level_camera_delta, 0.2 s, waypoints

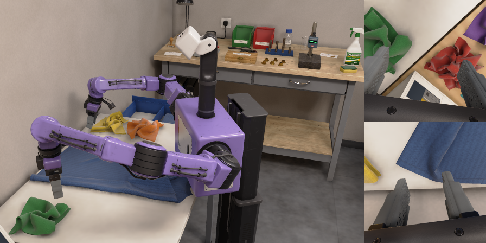R -434 900 1708, -24 97 2, -9 0 -100, 46. L -393 772 1035, 2 100 3, 32 3 -95, 94. Base. Camera 1159, 1 46 89, 100 -2 0

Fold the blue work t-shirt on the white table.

R503510527500502501500 L500500500500499499500 B500500500
